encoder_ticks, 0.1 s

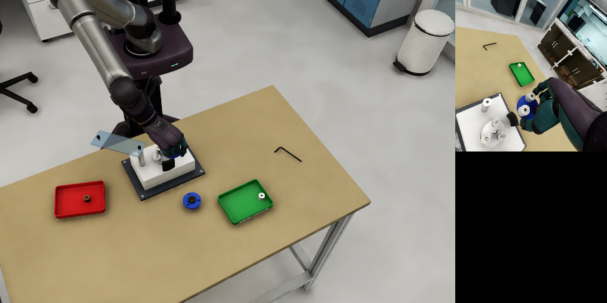R joints 63 46 66 89 -14 45 -43, 579 -81 185, -4 5 -100, 79 61 0, 34, tips 15 13 124, 15 79 125, 7 45 63, -10 43 56, -22 42 51. Torso joints 671. Base. Camera 1347 -325 1255, -52 29 -80, 43 90 5
2767,2567,2795,3063,1885,2558,1558,34,15,13,124,15,79,125,7,45,63,-10,43,56,-22,42,51,671,0,0,2048

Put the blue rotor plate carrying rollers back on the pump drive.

2881,2532,2850,3160,1910,2550,1522,19,16,32,121,17,60,122,7,45,63,-10,44,55,-21,41,51,671,0,0,2048
